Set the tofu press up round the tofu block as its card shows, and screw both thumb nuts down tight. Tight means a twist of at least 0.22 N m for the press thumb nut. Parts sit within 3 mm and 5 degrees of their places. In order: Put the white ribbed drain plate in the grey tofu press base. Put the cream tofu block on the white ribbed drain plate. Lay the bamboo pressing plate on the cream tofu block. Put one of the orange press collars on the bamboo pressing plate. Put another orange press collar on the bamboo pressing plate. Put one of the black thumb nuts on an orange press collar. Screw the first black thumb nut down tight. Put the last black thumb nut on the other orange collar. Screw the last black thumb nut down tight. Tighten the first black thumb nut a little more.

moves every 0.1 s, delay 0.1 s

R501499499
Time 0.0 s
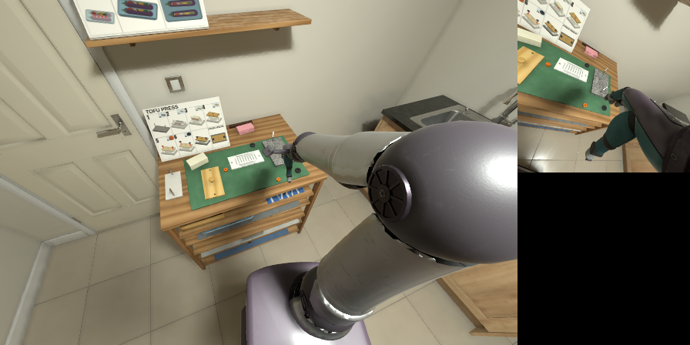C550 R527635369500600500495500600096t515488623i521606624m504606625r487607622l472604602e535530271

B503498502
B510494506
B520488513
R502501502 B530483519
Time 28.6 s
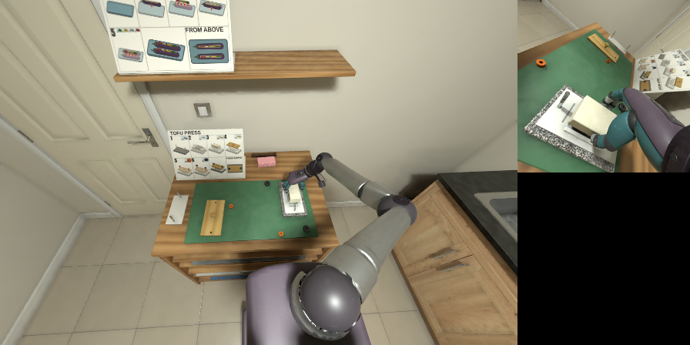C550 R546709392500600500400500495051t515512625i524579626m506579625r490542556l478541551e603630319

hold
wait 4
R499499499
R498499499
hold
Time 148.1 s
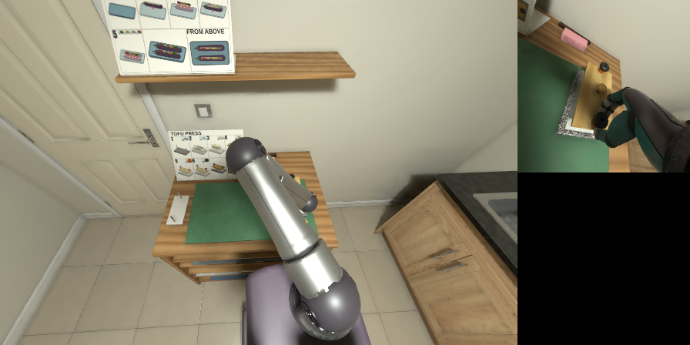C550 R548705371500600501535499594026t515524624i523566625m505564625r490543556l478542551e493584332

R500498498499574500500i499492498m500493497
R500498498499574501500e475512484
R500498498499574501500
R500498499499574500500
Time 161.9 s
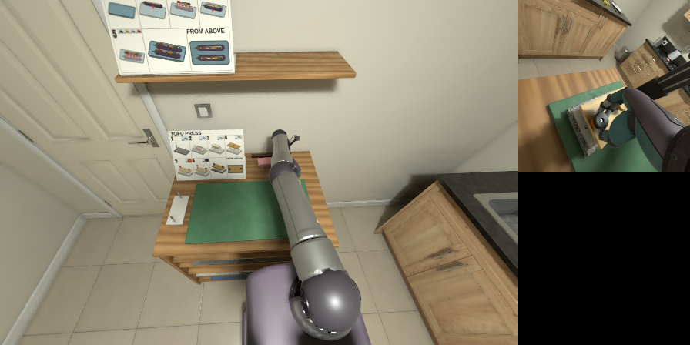C550 R546705412500600500559500420024t507527623i525566626m506566625r490543556l478542551e521625349

Rt501496500i500504500m500503500
Rt502495500i500505500m500505500
R501498498t506490501i499512500m500511500r500498504l500498504
Rt507493501i499508500m500508500r500499503l500499503
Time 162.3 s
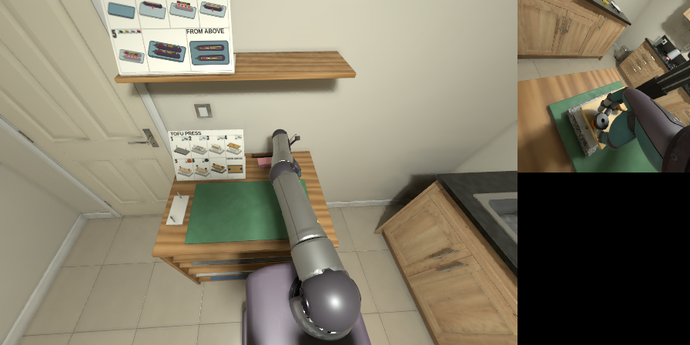C550 R546705412500600500559500419034t507522623i525571626m506571625r490543556l478542551e521625349

Rm500504500r500498506l501498506
Rt503500500r500500504l501500503
Rr500500504l500500503
R501498498r500500502l500500502
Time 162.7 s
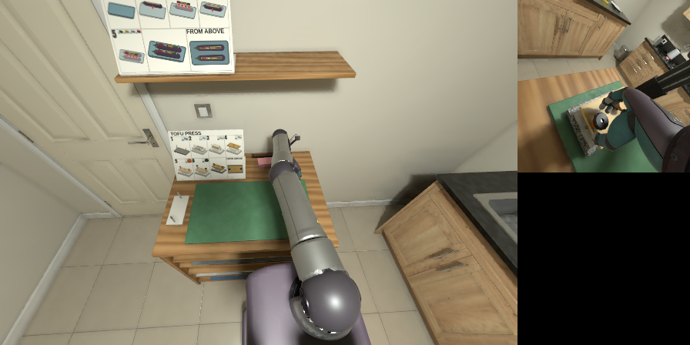C550 R546704412500600500558500419046t514516624i524577626m506577625r490541562l479540557e521624349

R501493498t501500500r500500502
R500485498
R500473496r500500501l501500501
R501463493r500499501
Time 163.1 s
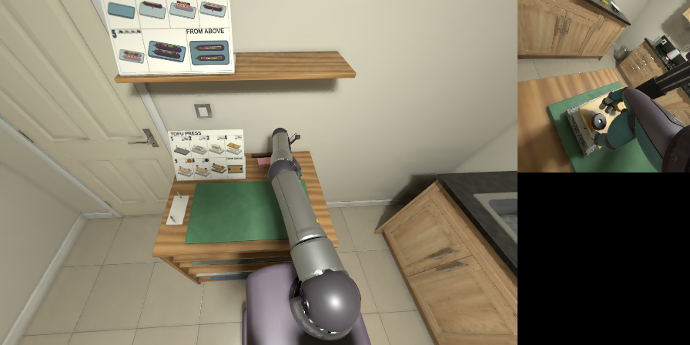C550 R546702412500600500558500419046t515517624i524577626m506577625r490541565l478539558e520623349

R500454489
R500451485r500499501
R500456483
R500464484
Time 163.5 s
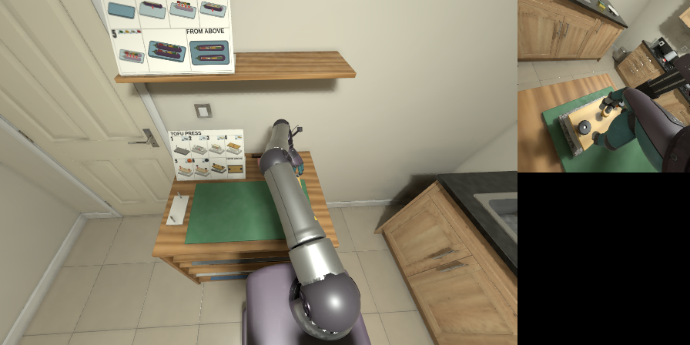C550 R546686409500600501558501419046t515517624i524577626m506577625r490540566l479540559e513608347

R500475487
R501482491499500500500
R501490494
hold
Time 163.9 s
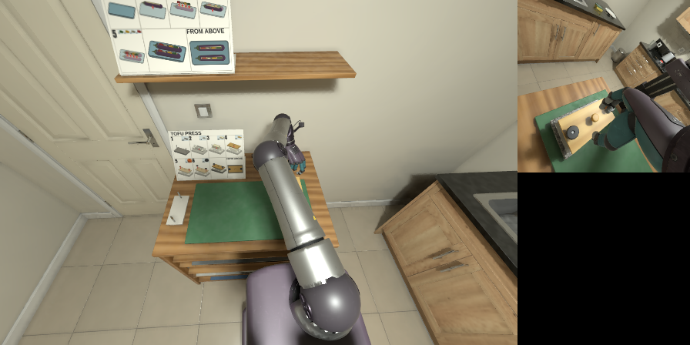C550 R545678405500600500559500419046t515517624i524577626m506577625r490540566l479540559e508598344

hold
hold
hold
hold
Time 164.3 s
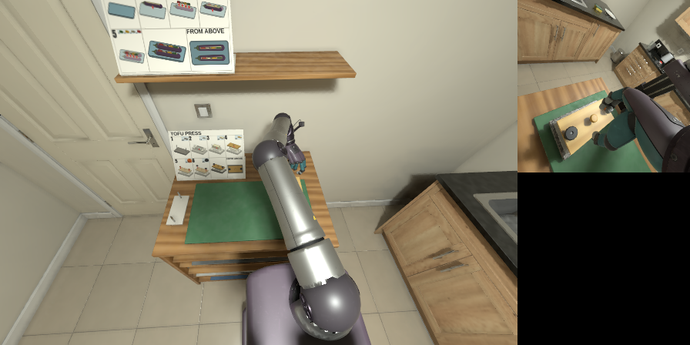C550 R545677405500600500559500419046t515517624i524577626m506577625r490540566l479540559e508597344

R501500498
hold
hold
R501500499
